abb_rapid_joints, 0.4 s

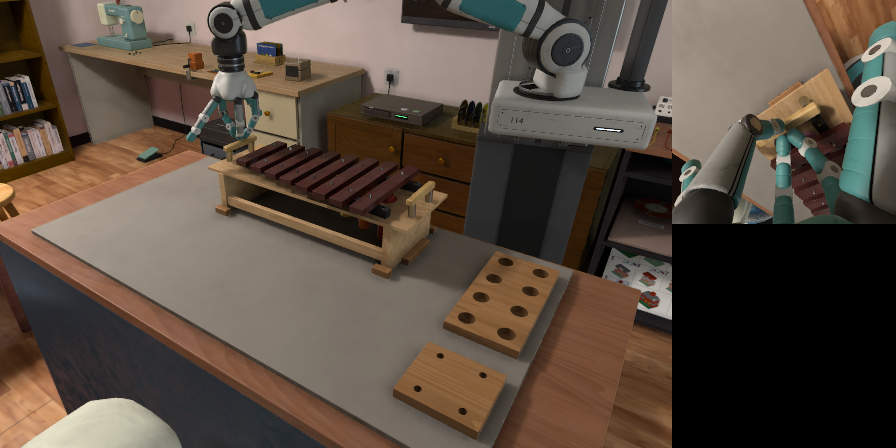R joints 68 60 48 0 72 -145, 326 -674 180, 0 0 -100, 23 97 0, 8, tips 0 -12 146, 113 -36 129, 8 9 147, -7 9 146, -113 -36 129. Torso joints 711. Base. Camera 1286 -54 571, -81 -31 -50, -36 93 0
MoveAbsJ [68.4,60.0,48.0,-0.2,71.8,-144.9], vmax, fine, tool0;
g_MoveTo 8.0;
Set_thumb [0.0,-12.3,146.3];
Set_index [113.2,-36.5,128.9];
Set_middle [7.7,9.1,146.6];
Set_ring [-7.4,9.1,146.2];
Set_little [-113.0,-36.5,129.0];
Set_torso [710.7];
Set_base [0.0,0.0,0.0];

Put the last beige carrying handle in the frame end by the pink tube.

MoveAbsJ [68.2,59.0,49.6,-0.2,71.0,-144.7], vmax, fine, tool0;
g_MoveTo 30.5;
Set_thumb [0.0,-23.3,146.3];
Set_index [113.3,-36.4,129.1];
Set_middle [13.7,19.1,146.6];
Set_ring [-13.4,19.1,146.2];
Set_little [-113.4,-36.8,128.6];
Set_base [-0.1,-0.1,0.0];
